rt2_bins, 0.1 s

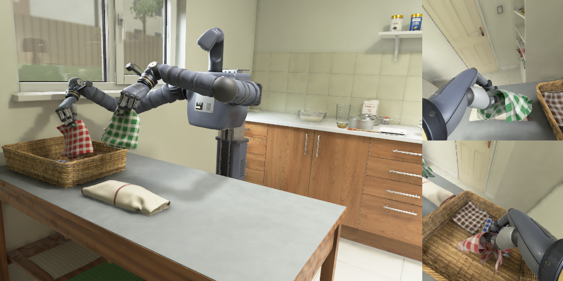R 593 -390 205, -9 32 -94, 96 29 1, 0, tips 14 37 125, 23 49 125, 6 52 127, -10 43 56, -22 42 51. L 599 21 302, 28 -23 -93, -88 -45 -15, 0, tips 14 -35 125, 25 -49 125, 6 -50 126, -10 -43 56, -22 -42 51. Base. Camera 1270 1048 463, -74 -64 -21, -66 75 4

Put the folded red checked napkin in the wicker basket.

0 130 123 123 122 128 128 255 128 128 128 128 128 128 128 128 128 128 128 128 128 128 128 128 128 128 128 128 128 255 128 128 128 128 128 128 128 128 128 128 128 128 128 128 128 128 128 128
